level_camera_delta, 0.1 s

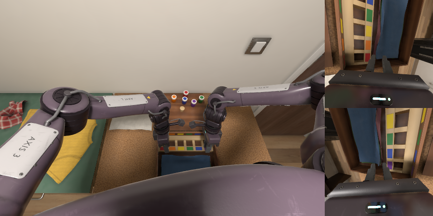R 215 707 225, 0 93 -38, -1 38 93, 21. L 19 707 224, 16 92 -37, 1 -37 -93, 20. Base. Camera 800, 0 84 54, 100 0 0

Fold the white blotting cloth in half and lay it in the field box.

R497484503509500500500 L497485503509501504500 B500500500
